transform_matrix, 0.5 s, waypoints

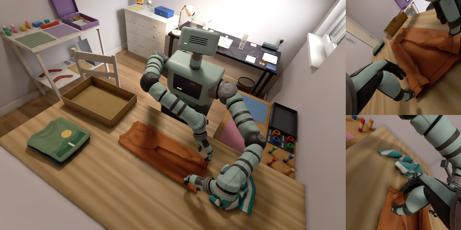R 405 266 53, 0 0 -100, 44 90 0, 40, tips 13 13 105, 18 66 105, 3 66 105. L 571 286 40, 0 0 -100, -1 100 0, 40, tips 12 -13 104, 18 -65 105, 4 -66 105. Base. Camera 873 245 794, -62 -24 -75, -49 86 12
right matrix: -0.900 0.436 -0.005 0.405 0.436 0.900 0.002 0.266 0.005 0.000 -1.000 0.053; gripper: 0.040; thumb: 0.013 0.013 0.105; index: 0.018 0.066 0.105; middle: 0.003 0.066 0.105
left matrix: -1.000 -0.006 0.004 0.571 -0.006 1.000 0.000 0.286 -0.004 0.000 -1.000 0.040; gripper: 0.040; thumb: 0.012 -0.013 0.104; index: 0.018 -0.065 0.105; middle: 0.004 -0.066 0.105
base: 0.000 0.000 0.000

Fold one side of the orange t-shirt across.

right matrix: -0.942 0.334 0.000 0.405 0.334 0.942 0.007 0.281 0.002 0.007 -1.000 0.045; index: 0.018 0.065 0.105
left matrix: -1.000 -0.005 0.004 0.571 -0.005 1.000 -0.001 0.285 -0.004 -0.001 -1.000 0.039; thumb: 0.012 -0.014 0.104; index: 0.018 -0.066 0.105
